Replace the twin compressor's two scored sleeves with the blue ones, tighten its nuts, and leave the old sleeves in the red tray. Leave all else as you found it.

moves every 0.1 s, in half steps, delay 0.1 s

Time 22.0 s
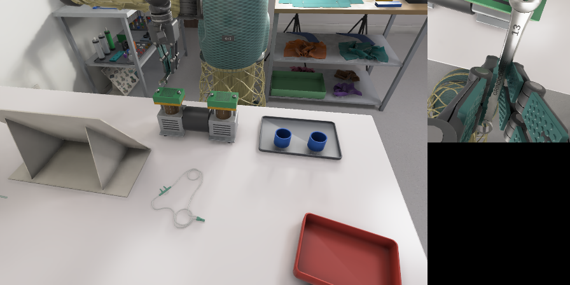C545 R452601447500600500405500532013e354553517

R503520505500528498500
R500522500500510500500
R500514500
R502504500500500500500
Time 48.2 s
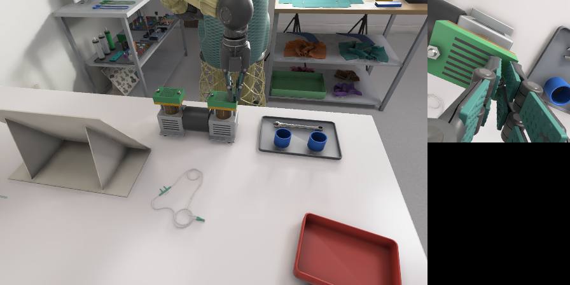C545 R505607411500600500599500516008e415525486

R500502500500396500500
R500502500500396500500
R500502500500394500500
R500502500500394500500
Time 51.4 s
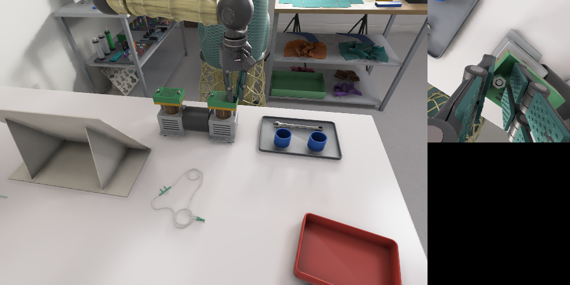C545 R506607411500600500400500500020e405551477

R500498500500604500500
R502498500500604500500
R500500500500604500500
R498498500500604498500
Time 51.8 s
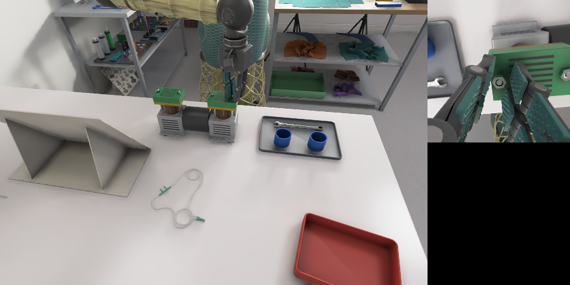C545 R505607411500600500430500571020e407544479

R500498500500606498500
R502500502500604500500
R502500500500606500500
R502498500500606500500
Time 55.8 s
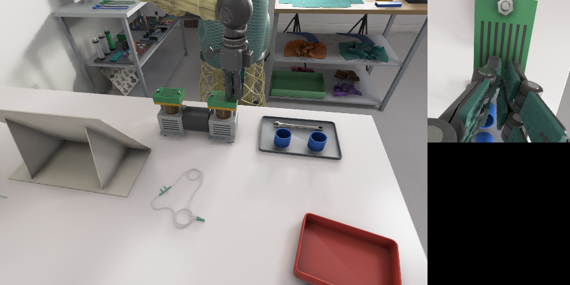C545 R505606411500600500521500598008e408538481

R500502500500394502500
R500502500500396500500
R500502500502396500500
R500502500500394502500
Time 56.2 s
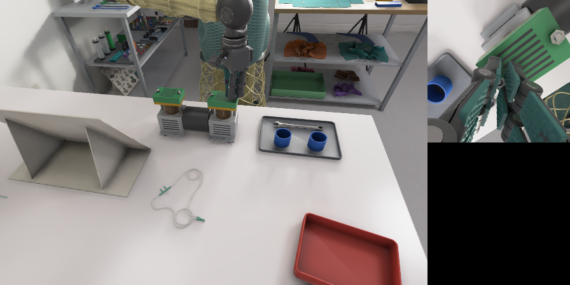C545 R505606411500600500444500583008e406545479

R500502500500394502500
R500502500500394500500
R500502500500394500500
R500502500500398500500
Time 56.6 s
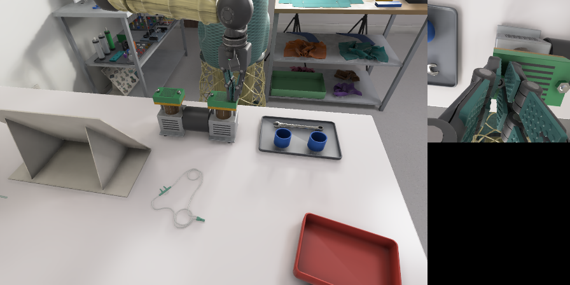C545 R505606410500600500401500517008e405551477

R500502500500400502500
R502502500500400502500
R502502500500400500500
R500502500500430500500
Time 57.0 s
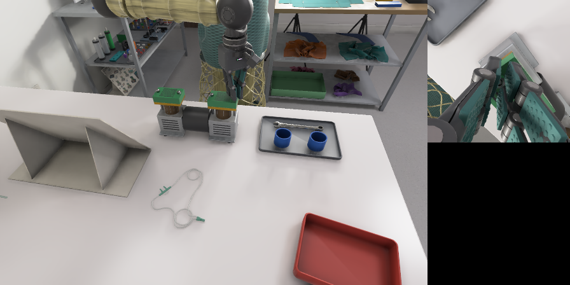C545 R505606410500600500418500443008e404556476

R500502500500470500500
hold
hold
R502502500500502500512
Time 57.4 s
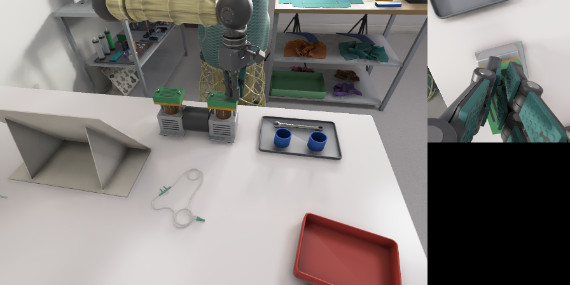C545 R505606410500600500433500426008e404557476

hold
hold
hold
hold
R500500502500530500500
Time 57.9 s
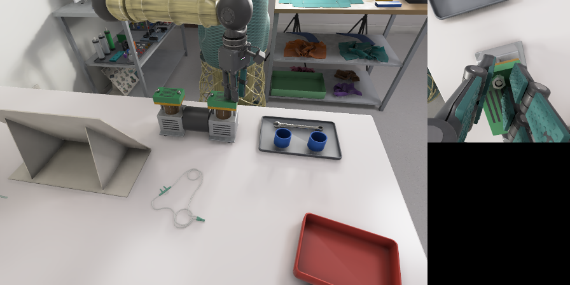C545 R505606410500600500432500427020e404557476

R500500502500572500500
R500498500500594500500
R500498500500598500500
R500500500500600500500
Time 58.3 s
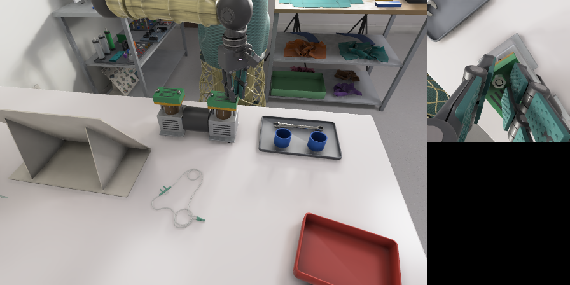C545 R505606411500600500404500472020e405552477

R500498500500600500500e503482505
R500498500500598500500
R500500500500600498500
R502500500500600498500
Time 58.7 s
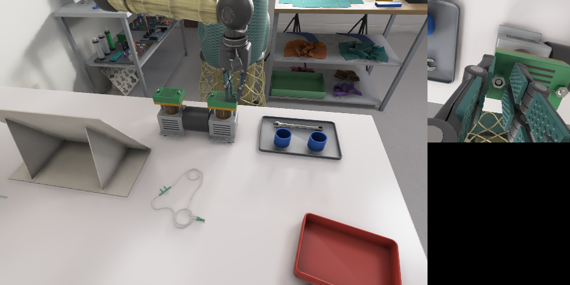C545 R505606410500600500411500546020e406547478

R500498500500600500500
R500498500500600500500
R502498500500600500500
R500500502500598500500
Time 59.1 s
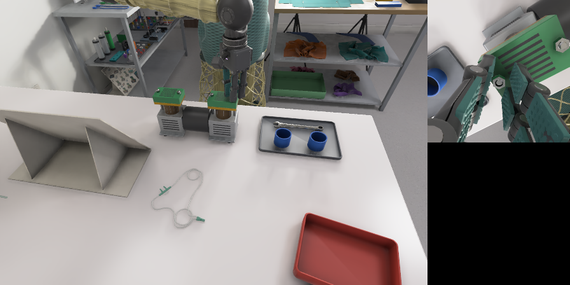C545 R505606410500600500468500595020e408541480

R500500500500598500500
R500498500500600498500
R502498500498600498500
R500498502500600500500
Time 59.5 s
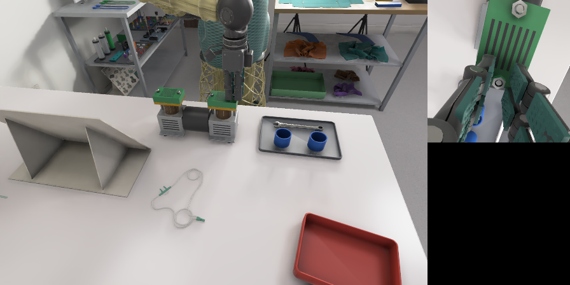C545 R505606410500600501542499591020e410534483

R500498500500600500500
R500498500500600500500
R502500500500600500500
R502498500500600500500
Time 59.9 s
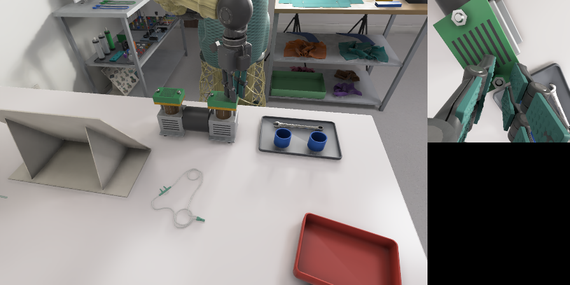C545 R505606411500600500593500537020e414526486

R500498500500598500500
R500498500498568500500
R500500500500528500480
R500500500500506500500
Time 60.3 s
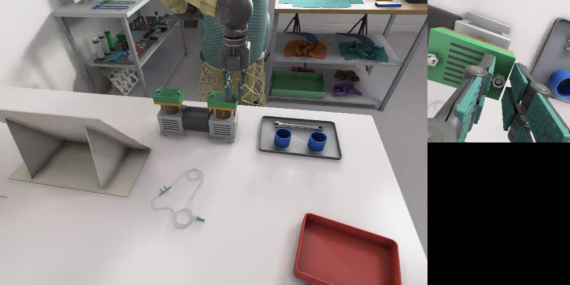C545 R506606411500600500598500479019e417520488

hold
hold
R500500500500498500500
R500500500500466500500
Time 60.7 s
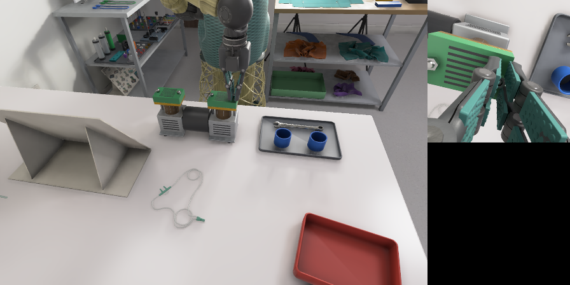C545 R505606411500600500598500478008e417520488

R500500500500422500500
R500500500500398500500
R500500500500392500500
R500500500500394500500
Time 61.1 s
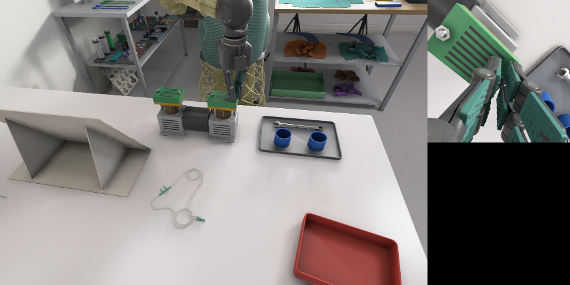C545 R505606411500600500589500545008e413528485

R500500500500394500500
R500502500500396500500
R500502500500398500500
R500502500500398500500
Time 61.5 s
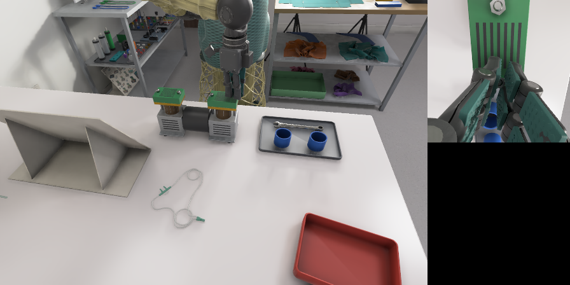C545 R505606411500600500530500595008e409536482

R500502500500396500500
R500502500500396502500
R500502500500398502500
R500502500500398500500
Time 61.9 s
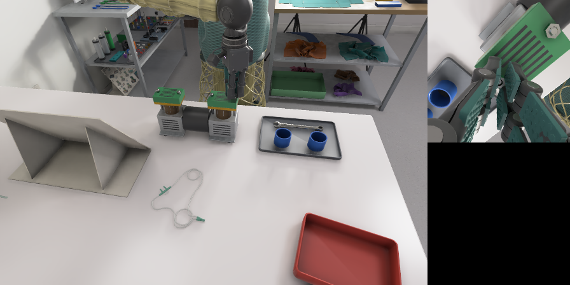C545 R505606411500600500454500589008e406543480

R500502500500396500500
R500502500500396502500
R500502500500396502500
R500502500500396500500
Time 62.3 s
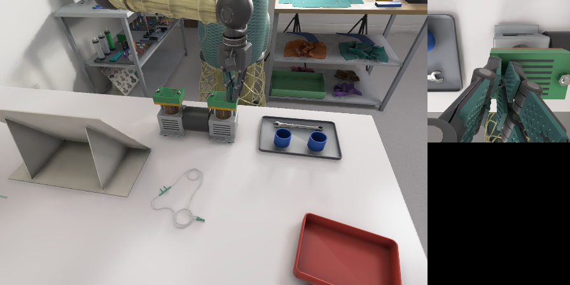C545 R505606410500600500404500529008e405549478

R500500500500398500500
R500498500500396502500
R502496500500396502500
R502494500500402500500
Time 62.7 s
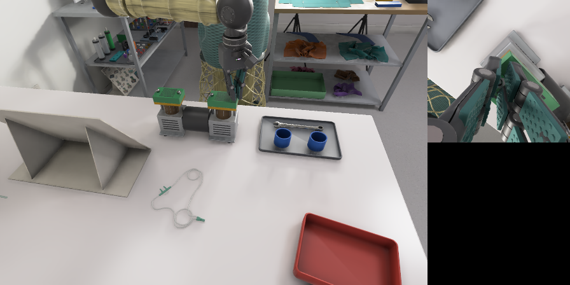C545 R505606410500600500412500452008e404554476

R502496502500438500500
R500500502500476500500
hold
hold
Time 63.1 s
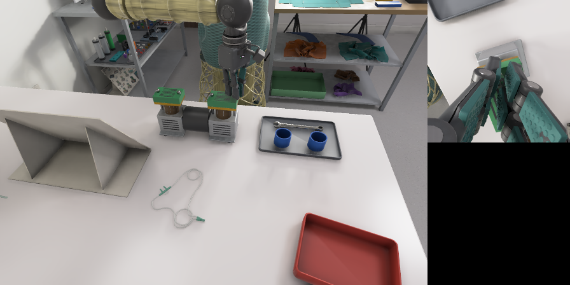C545 R505605411500600500429500429008e404556476

R502490500
R499482496500506500500
R487480480500530500500
R472482459500558500500e504492501
